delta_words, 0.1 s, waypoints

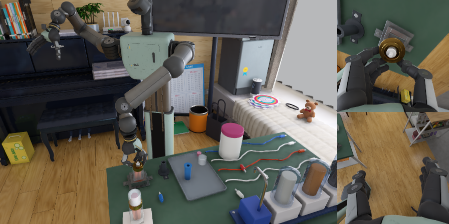R -675 294 1197, -21 73 -65, -97 -24 4, 126, tips 0 -75 145, 23 74 147, 0 74 147, -23 74 147. L -174 732 812, 3 100 4, -79 5 -60, 17, tips 0 17 141, 23 -33 147, 0 -18 144, -23 -15 144. Base. Camera 838, -1 48 87, 100 1 0

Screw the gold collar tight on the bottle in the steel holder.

R right 2 near 4 tipaway 0 L right 11 down 1 near 14 tipnear 1 cw 10 close 17t500486494i500521495m500505499r500503499 B501500500
